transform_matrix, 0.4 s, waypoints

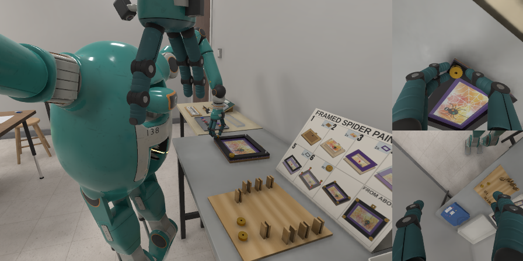R 370 -286 1195, 0 0 -100, 0 100 0, 126, tips 0 -75 146, 12 74 147, -12 74 147. L 166 499 808, -1 -1 -100, 38 93 -1, 29, tips 0 24 145, 12 -22 147, -12 -22 147. Base. Camera 529 -545 1264, -39 84 -37, 91 42 -1
right matrix: -1.000 0.001 -0.003 0.370 0.001 1.000 0.001 -0.286 0.003 0.001 -1.000 1.195; gripper: 0.126; thumb: 0.000 -0.075 0.146; index: 0.012 0.074 0.147; middle: -0.012 0.074 0.147
left matrix: -0.927 0.376 -0.006 0.166 0.376 0.927 -0.011 0.499 0.002 -0.013 -1.000 0.808; gripper: 0.029; thumb: 0.000 0.024 0.145; index: 0.012 -0.022 0.147; middle: -0.012 -0.022 0.147
base: 0.000 0.000 0.000

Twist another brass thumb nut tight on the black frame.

right matrix: -1.000 0.001 -0.003 0.370 0.001 1.000 0.001 -0.287 0.003 0.001 -1.000 1.194
left matrix: -0.848 -0.530 -0.004 0.164 -0.529 0.848 -0.014 0.499 0.011 -0.009 -1.000 0.806; gripper: 0.028
